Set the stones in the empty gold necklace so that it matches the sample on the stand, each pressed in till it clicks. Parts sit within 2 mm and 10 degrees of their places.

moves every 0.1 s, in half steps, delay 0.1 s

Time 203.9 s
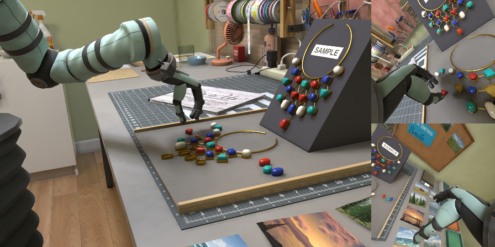C518 R502494365500600500600500491081t513490603i518589604m503590605e464434295 L493563450500600500426500433022t513478604i518444605m503444605e411533470

L499542497500498500500
L499532497
L498514499
hold
hold
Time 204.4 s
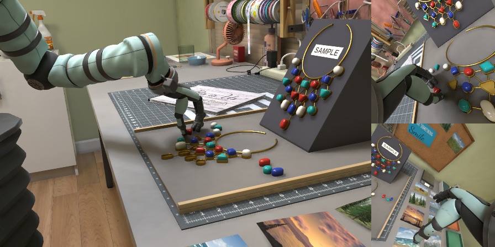C518 R502494365500600500600500491081t513490603i518589604m503590605e464434295 L493570450500600500426500433022t513478604i518444605m503444605e410534469

hold
Lt500495500i500505500m500505500
L499496497
Lt500495500i500506500m500505500
Lt500496500i500506500m500505500
Lt500496500i500506500m500505500
Lt500501500i500506500m500501500
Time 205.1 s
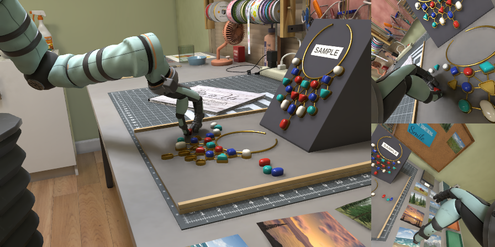C518 R502494365500600500600500491081t513490603i518589604m503590605e464434295 L493570449500600500426500433011t513473605i518450606m503449605e410534469

Li500506500m500499500
Lt500496499i499502499m500502499
Lt500494499i499502498m500503499
Lt500493499i499502498m500504499
L498494499i500502498
